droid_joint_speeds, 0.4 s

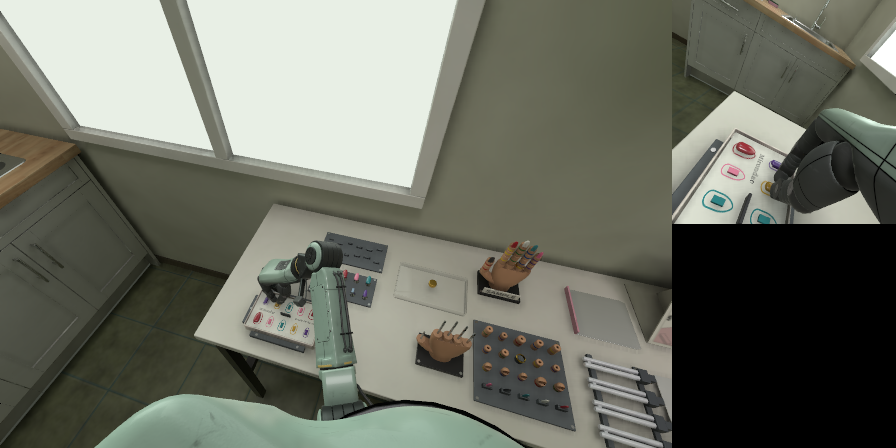R joints -49 11 98 37 -91 -50, 292 453 52, -12 1 -99, -31 95 5, 0, tips 20 48 149, 22 65 150, 8 53 90, -13 48 80. Torso joints 669. Base. Head 41 49. Camera 89 52 847, 50 44 -75, 66 -75 0

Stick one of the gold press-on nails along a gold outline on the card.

[0.00, -0.01, -0.05, 0.00, 0.04, -0.03, 1.00, 0.001, 0.022, -0.007, 0.003, -0.021, -0.007, 0.000, -0.001, -0.013, 0.000, -0.001, -0.012, 0.000, 0.000, 0.000, 0.000, 0.00, 0.00]
